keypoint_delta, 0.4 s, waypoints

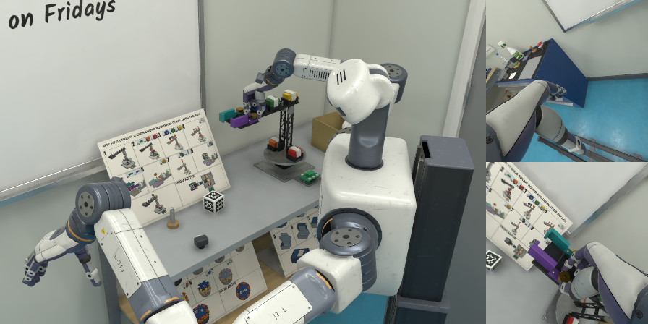R 45 744 1681, 0 100 -1, -78 1 63, 9, tips 11 30 125, 20 62 126, 7 45 69, -10 41 62, -22 40 56. L -332 707 813, 0 100 0, 98 0 -19, 96, tips 15 12 123, 21 -106 124, 4 -106 125, -13 -107 122, -28 -104 102. Base. Camera 1039, 1 48 87, 100 -1 0

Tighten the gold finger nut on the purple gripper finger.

R501499500503500498495500504t505495500i495506500m500500499r500501499l500500500 L500500500 B499499500
